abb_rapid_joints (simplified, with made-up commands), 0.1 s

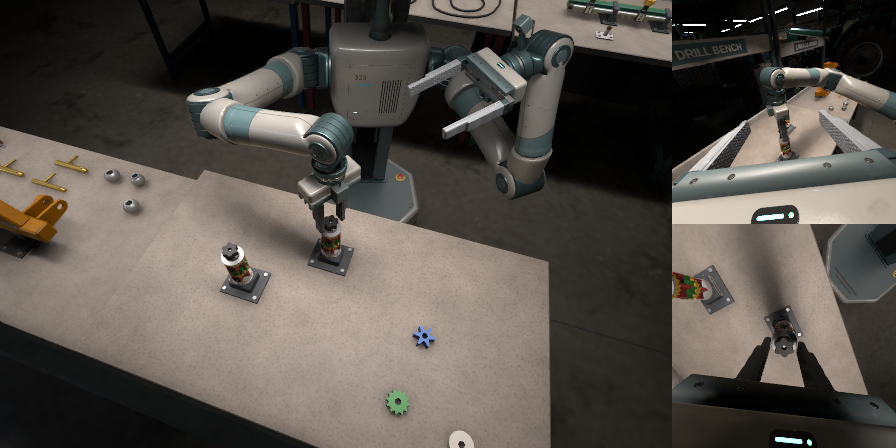R joints 108 29 -85 87 -75 105 -156, 632 -154 183, 0 0 -100, -59 81 0, 49. L joints 77 17 -7 119 -95 96 18, 527 50 420, 34 -90 -26, -93 -36 1, 128. Torso joints 446. Base. Camera 1107 -151 872, -56 1 -83, 2 100 0
T_ROB_R: MoveAbsJ [108.0,29.1,-84.7,86.7,-74.8,104.5,-155.8], v10, fine, tool0;
T_ROB_R: g_MoveTo 49.0;
T_ROB_L: MoveAbsJ [76.6,16.6,-6.9,119.4,-94.6,96.0,18.0], v10, fine, tool0;
T_ROB_L: g_MoveTo 128.0;
Set_torso [446.4];
Set_base [0.0,0.0,0.0];

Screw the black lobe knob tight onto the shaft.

T_ROB_R: MoveAbsJ [107.9,29.1,-84.6,86.7,-74.8,104.7,-157.0], v10, fine, tool0;
